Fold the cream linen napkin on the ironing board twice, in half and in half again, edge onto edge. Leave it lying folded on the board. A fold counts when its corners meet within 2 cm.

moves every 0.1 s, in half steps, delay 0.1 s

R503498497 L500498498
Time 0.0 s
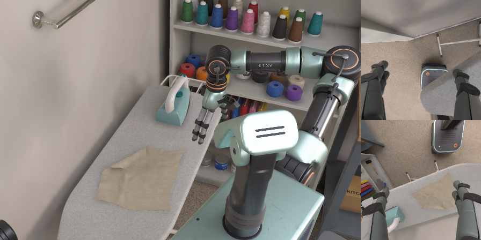C540 R530701485500600500437500422126t500425646i512574647m488574647e607635463 L397765385500600500563500578126t500575645i512426647m488426647e455733337

R503492497 L500494498
R501478496e496474499 L500480498e498482502
R501462496e496458499 L501462496e498464500
R501452496e497448497 L501450496e498454502
R503448497e497444495 L501448496e498454502
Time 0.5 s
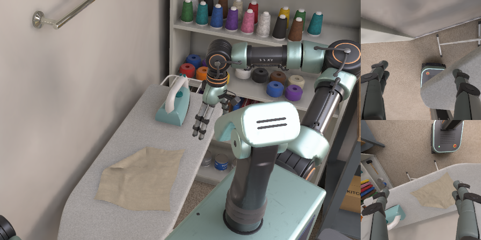C540 R530697485500600500437500422126t500425646i512574647m488574647e607630463 L397760385500600500563500578126t500575645i512426647m488426647e455729338

R503452497e497450497 L500454498e498456502
R501462496e498460502 L500464498e500460500
R501476496e499474506 L500478498e502466498
hold
hold
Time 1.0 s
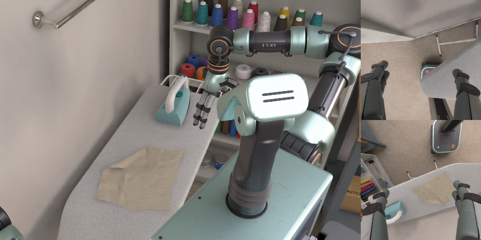C540 R530686485500600500437500422126t500425646i512574647m488574647e607619463 L397750385500600500563500578126t500575645i512426647m488426647e455718338

hold
hold
hold
hold
R501498496500498502500
R497500495497498503500
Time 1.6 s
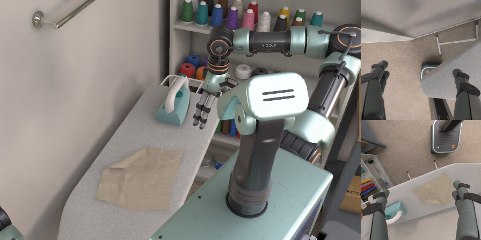C540 R530686485500600500437500422126t500425646i512574647m488574647e607620463 L397750385500600500563500578126t500575645i512426647m488426647e455717337

R493502494495496505500
R489502494494492507500
R483500492494490511500
R479500491491490512500
R477502491488488516500
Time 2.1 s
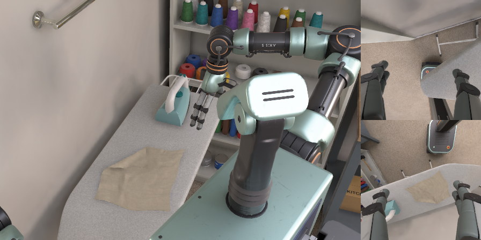C540 R526687484493600494443491419126t500425646i512574647m488574647e607621464 L397750385500600500563500578126t500575645i512426647m488426647e455717337

R473502492488486518500
R469500493489486522500
R466496495490486525500
R462494498490484528500
R459494501491484533500
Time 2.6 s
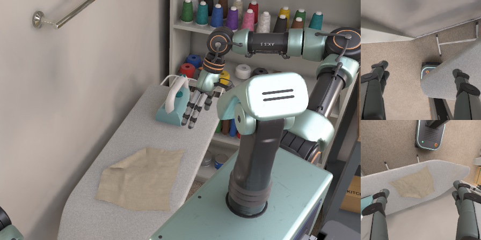C540 R518687483478596483455474414126t500425646i512574647m488574647e606623465 L397750385500600500563500578126t500575645i512426647m488426647e455717337

R456492505492486535500
R455488509494486538500
R450484512495488542500
R441482505493494550500
R430476493489500559500
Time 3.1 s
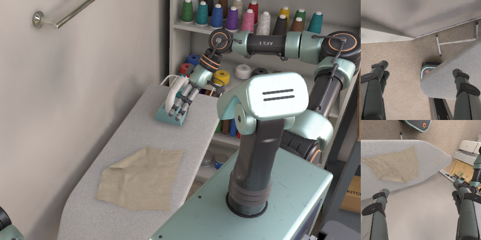C540 R503684485447579470482455413126t500425646i512574647m488574647e605626467 L397750385500600500563500578126t500575645i512426647m488426647e455717337

R423468479481506566500
R426460475475512566500e515580507
R434454481474520564500e509590504
R446454494473526559500e509596498 Le498498502
R457458509469532555500e505596495
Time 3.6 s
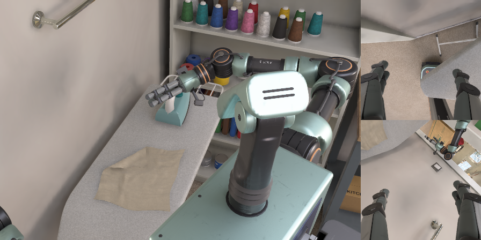C540 R483673482410530468506435424126t500425646i512574647m488574647e608645469 L397749385500600500563500578126t500575645i512426647m488426647e456717337

R467468521467536548500e503604486
R477478532465540539500e500600480
R486494538463542531500
R491508541465542521500
R494512538470542516500
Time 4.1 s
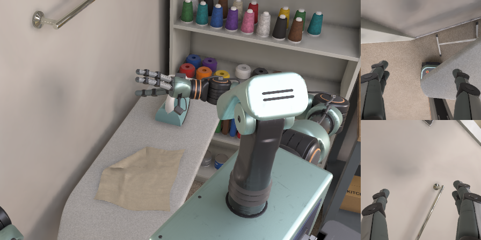C540 R475667491401490497510418443126t500425646i512574647m488574647e609672466 L397750385500600500563500578126t500575645i512426647m488426647e455717337

R493512533474540508500e474590468 Le500498502
R489518520476534499500
R484530507475526492500
R482532490476518487500
R480538477477512483500
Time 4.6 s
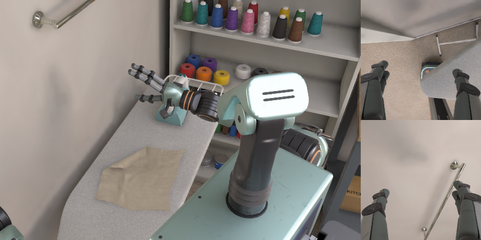C540 R471674499407491534496406467126t500425646i512574647m488574647e601696457 L397750385500600500563500578126t500575645i512426647m488426647e455717337

R484538478480508477500
R492534492488506471500
R499534504493506466500
R506532510496506464500
R512532509494506464500
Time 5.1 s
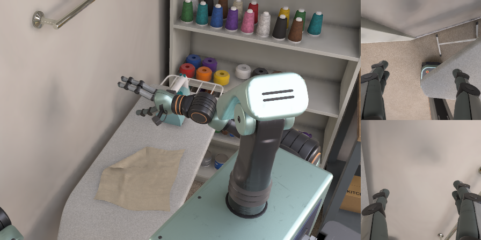C540 R468685498411520541470407480126t500425646i512574647m488574647e590707452 L397750385500600500563500578126t500575645i512426647m488426647e455717337

R515536507487508466500
R518546510476510470500
R520554511465512474500
R523558509456514476500
R525558506454516477500
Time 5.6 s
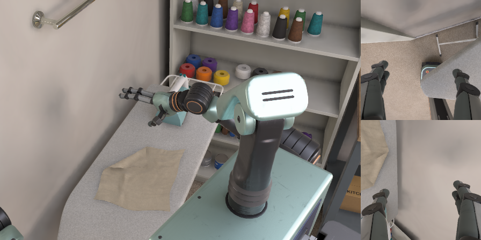C540 R473699501425553539444417503126t500425646i512574647m488574647e583708455 L397750385500600500563500578126t500575645i512426647m488426647e455717337

R527552500456514478500
R526542493460512479500
R525536487462512479500
R524530483465510480500
R522524482469508481500
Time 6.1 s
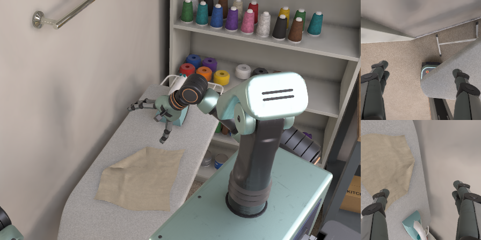C540 R480713499442578521432438540126t500425646i512574647m488574647e577707457 L397750385500600500563500578126t500575645i512426647m488426647e455717337

R522520482471508481500
R522516482475508484500
R520510482478506487500
R518506483480504487500
R514504485482502488500
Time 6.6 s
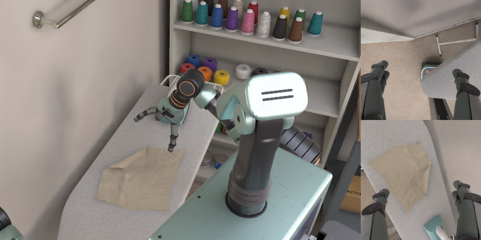C540 R486718495455589504428461557126t500425646i512574647m488574647e572707459 L397750385500600500563500578126t500575645i512426647m488426647e456717337

R511502488488502491500
R510502490491502494500
R510500492493502494500
R506498493
R503498495498500498500
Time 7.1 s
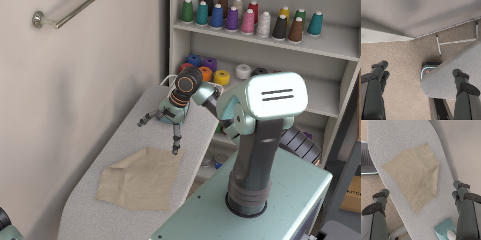C540 R488719492461592495426472562126t500425646i512574647m488574647e570706459 L397750385500600500563500578126t500575645i512426647m488426647e456717337

hold
hold
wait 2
R500496498
R501494496
hold
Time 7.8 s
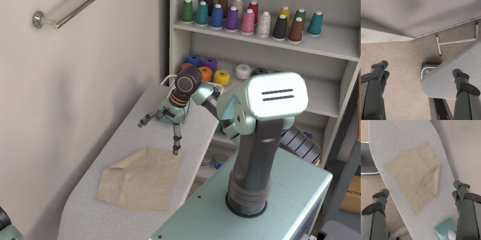C540 R489719492462592495426473562126t500425646i512574647m488574647e569706459 L397750385500600500563500578126t500575645i512426647m488426647e456717337

hold
R495504503502500498500t500501500i500499500m500499500
R489508512505500497500t500510500i500490500m500490500
R482514517507502495500t500512500i500488500m500488500
R477518520508502493500t500511500i500489500m500489500
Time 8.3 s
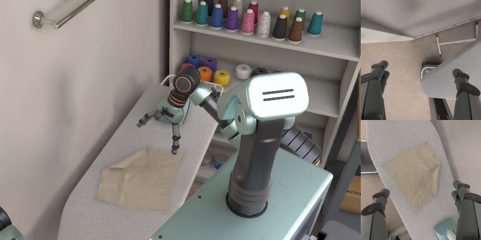C540 R487720493463593496426473561126t500428646i512571647m488571647e566707459 L397750385500600500563500578126t500575645i512426647m488426647e456717337

R477520521508502492500t500508499i500490499m500490499
R479522522508502492500t500507500i500489500m500489500
R481524520508500492500t500506500i500489500m500489500
R481526520508500490500t500506500i500488500m500488500
R484524519507502487500t500507500i500489500m500489500
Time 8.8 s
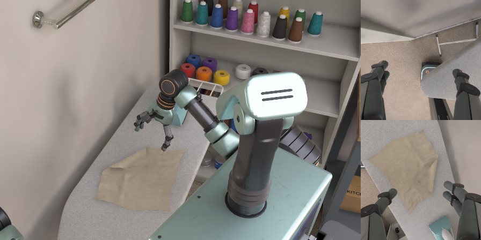C540 R481726500470595503424474560093t500442646i512553647m488553647e553710455 L397750385500600500563500578126t500575645i512426647m488426647e456717337

R484524515503502486500t500508500i500489500m500489500
R484526515503502486500t500508500i500488500m500488500
R485526513501500486500t500508500i500488500m500488500
R485528513499500485500t500509500i500488500m500488500
R484528515499500485500t500509500i500488500m500488500
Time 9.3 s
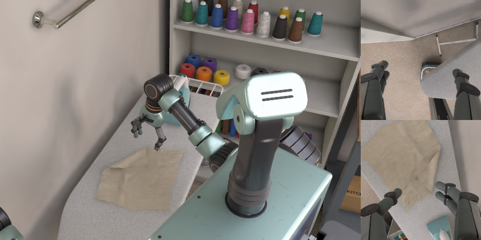C540 R477734505483598506422483560066t500453646i512536647m488536647e541709452 L397750385500600500563500578126t500575645i512426647m488426647e456717337

R486530515499500485500t500510500i500488500m500488500
R487530513499500487500t500512500i500494500m500494500
R487532512496500491500t500512500i500495500m500495500
R489534512495500493500t500513500
R489534512497500495500t500503499i500496499m500496499
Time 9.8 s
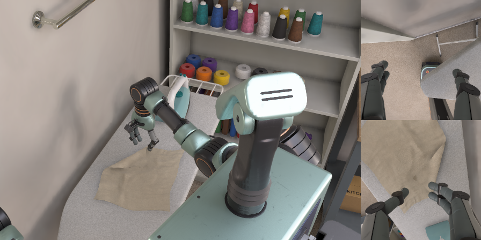C540 R473742509494600503421493560040t500467646i512523647m488523647e531703452 L397750385500600500563500578126t500575645i512426647m488426647e456717337

R490534510499500496500t500511496i500490497m500490497
R492534508t500504499i500498499m500498499
R494530507t500511497i500494498m500494498
R497522503t500499502i500505502m500505502
R500514502
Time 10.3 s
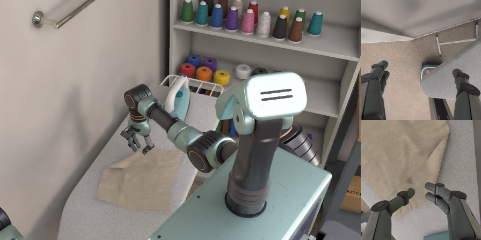C540 R470753512499600501420499560019t500480644i512516645m488516645e526698454 L397750385500600500563500578126t500575645i512426647m488426647e456718337

R500508500
hold
Ri500501500m500501500
R503496497
hold
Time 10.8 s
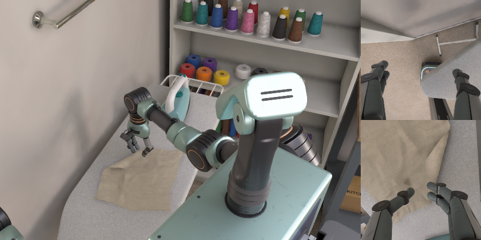C540 R470756513499600501420498560026t500478646i512521647m488521647e525698454 L397750385500600500563500578126t500575645i512426647m488426647e456718337

hold
R502500498
R505516495
R508530493502502502500
R508536492
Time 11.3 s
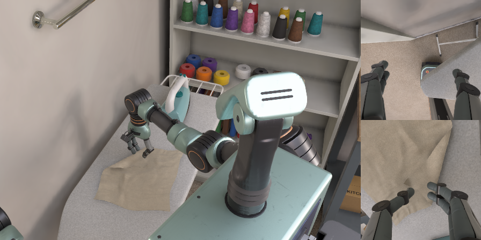C540 R470757513498600501420498561026t500478646i512521647m488521647e526698454 L397750385500600500563500578126t500575645i512426647m488426647e456717337

R508532493502500502500
R506528493502500502500
R503522495
R501514496
R501510496
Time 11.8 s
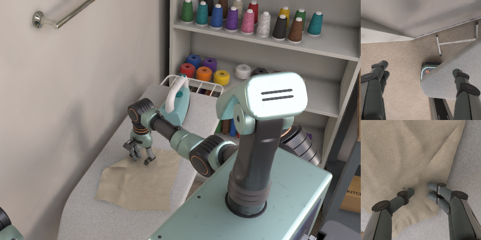C540 R471766512497600502421496561026t500478645i512521647m488521647e528701452 L397750385500600500563500578126t500575645i512426647m488426647e456717337

R500508498
R500506498
R500504498t500499501
Rt500499501
Rt500499501
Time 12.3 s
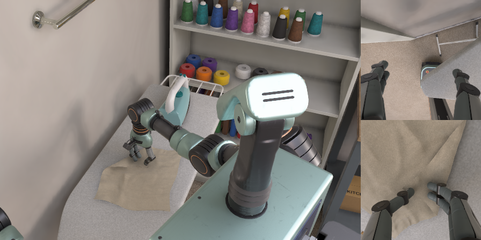C540 R471766512497600502421496561026t500478645i512521647m488521647e527701452 L397750385500600500563500578126t500575645i512426647m488426647e455717337

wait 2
R500504498t500504501i500494500m500494500
Rt500505500
R498504500
R496504501t500500499i500494500m500494500
R495502503i500494500m500494500
R495502503i500494500m500494500
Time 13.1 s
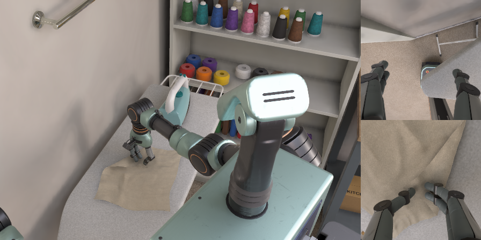C540 R471765512497600502421497561018t500480646i512515647m488515647e526700453 L397750385500600500563500578126t500575645i512426647m488426647e455717337

R496502501i500494499m500494499
R498502502t500500501i500494499m500494499
R496502501i500494500m500494500
R496502501i500495500m500495500
R496502501t500501499i500495500m500495500
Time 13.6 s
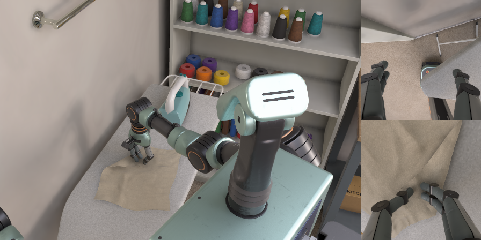C540 R470765513497600502421496561013t500476646i512506646m488506646e525698453 L397750385500600500563500578126t500575645i512426647m488426647e456717337

Rt500504499i500499500m500499500
R498502500t500508498i500497499m500497499
Rt500511497i500496497m500496497
R500502500i500495497m500495497
Rt500506498i500496498m500496498
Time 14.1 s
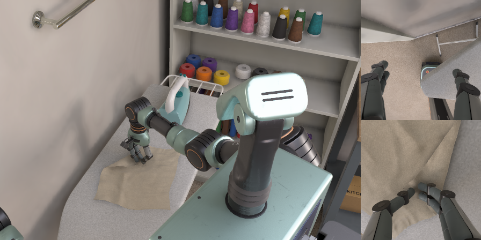C540 R469766513497600502421496561003t500481645i512501646m488501646e524697454 L397750385500600500563500578126t500575645i512426647m488426647e456717337

hold
hold
Rt500502500
R503494497
R505488495i500498500
R507482495t500503500m500498500
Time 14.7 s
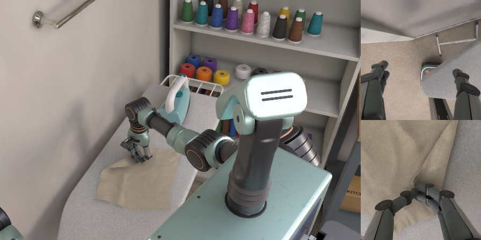C540 R469766514497600502421496561000t500486644i512499644m488498644e524697454 L397750385500600500563500578126t500575645i512426647m488426647e456717337

R511478494t500503499
R516478493i500497499m500497500
R518480492t500504499i500496499m500497499
R516486493
R509492496m500497499
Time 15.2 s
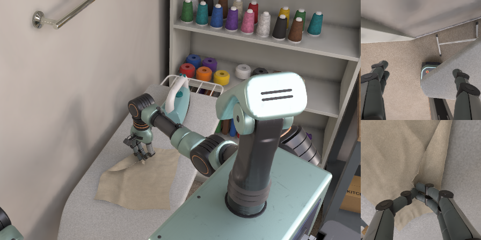C540 R472761512497600502421496561000t500486644i512498645m488497645e528701452 L397750385500600500563500578126t500575645i512426647m488426647e456718337

hold
Rt500505498i500496498
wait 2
R517492496500484498500
R534488493498466498500
R548488494499452496500
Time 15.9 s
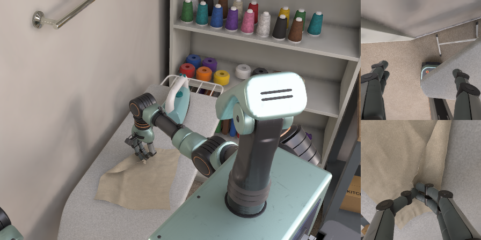C540 R473760512497600502420496560000t500486644i512498646m488497645e530703452 L397750385500600500563500578126t500575645i512426647m488426647e456717337

R551486499499444496500
R551488503498438498500
R547490508498438498500
R546492512498436498500
R544494516500438500500
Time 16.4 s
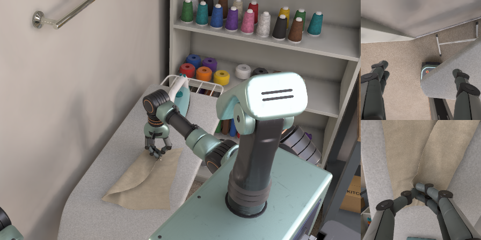C540 R485758512499600500401499515000t500486644i512498646m488497645e540707454 L397750385500600500563500578126t500575645i512426647m488426647e456717337

R542496522500438500500
R541502528500438500500
R536512531500444502500
R532520530499452504500
R522522521497468503500
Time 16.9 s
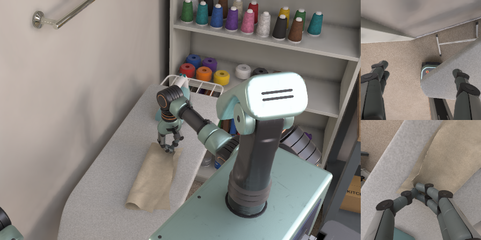C540 R497758520499600499411499454000t500486644i512498646m488497645e548706458 L397750385500600500563500578126t500575645i512426647m488426647e456717337

R515520514500482502500
R507510506500492502500
hold
hold
hold
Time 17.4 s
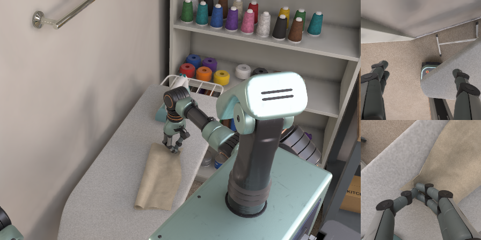C540 R501763524497600497420496440000t500486644i512498646m488497645e549704460 L397750385500600500563500578126t500575645i512426647m488426647e456717337

hold
R497502495
R495506495
R495506495
R495506495
R495506495
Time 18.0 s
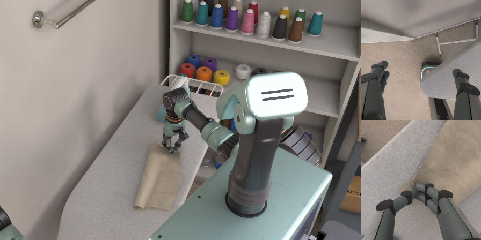C540 R500764523497600497420496440000t500486644i512498646m488497645e548704459 L397750385500600500563500578126t500575645i512426647m488426647e456717337

R497506495
R501502496
hold
hold
hold
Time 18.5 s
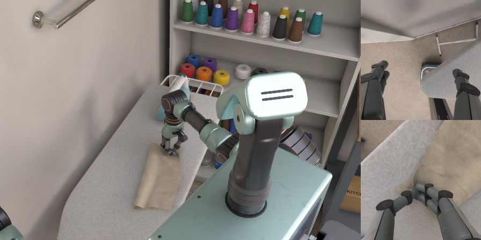C540 R499766523497600497420496440000t500486644i512498646m488497645e547704459 L397750385500600500563500578126t500575645i512426647m488426647e456717337

R504498501t500503499i500502500m500503500
R505500503t500499500i500511501m500512501
R507500504t500496501i500517501m500518501
R507498504i500517501m500517501
R509498504t500494502i500511501m500511501
R509498506t500495502
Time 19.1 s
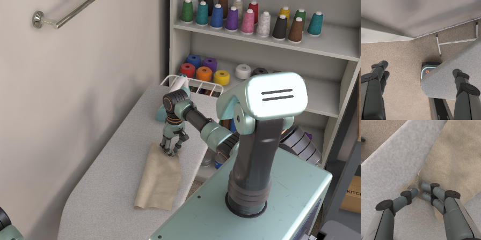C540 R500766524497600497420496440009t500485644i512511646m488511646e548704460 L397750385500600500563500578126t500575645i512426647m488426647e456717337

R509500506t500495502
R509500506
R509500506
R509500506t500495502
R507500504
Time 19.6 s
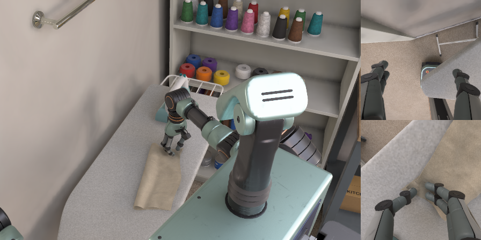C540 R502766526497600497420496440016t500484645i512516647m488516647e548702461 L397750385500600500563500578126t500575645i512426647m488426647e456717337

R505500503
R504500501
hold
Rt500495501
hold
R501494496t500492501i500504500m500504500
R499478485t500487501i500508500m500508500
